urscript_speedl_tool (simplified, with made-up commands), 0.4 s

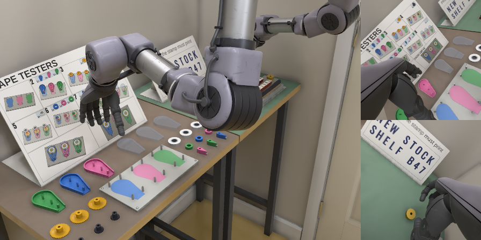R 212 663 1485, 1 100 1, -81 0 58, 23, tips 16 20 109, 23 73 110, 5 43 74, -11 40 66, -27 38 59. L -185 541 891, 13 98 -14, 54 -19 -82, 96, tips 15 12 123, 26 -105 124, 5 -106 125, -16 -106 122, -40 -102 103. Base. Camera 708, -1 51 86, 100 2 0

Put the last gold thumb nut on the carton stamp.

right: speedl(in_tool([-0.001, 0.004, 0.036, 0.01, 0.00, -0.06]), a=5)
right: rq_move(195)
right: set_thumb([0.000, 0.000, 0.000])
right: set_index([0.000, 0.000, 0.000])
right: set_middle([0.000, 0.000, 0.000])
right: set_ring([0.000, 0.000, 0.000])
right: set_little([0.000, 0.000, 0.000])
left: speedl(in_tool([0.000, 0.000, 0.000, 0.00, 0.00, 0.00]), a=5)
left: rq_move(0)
left: set_thumb([0.000, 0.000, 0.000])
left: set_index([0.000, 0.000, 0.000])
left: set_middle([0.000, 0.000, 0.000])
left: set_ring([0.000, 0.000, 0.000])
left: set_little([0.000, 0.000, 0.000])
set_base([0.000, 0.000, 0.000])
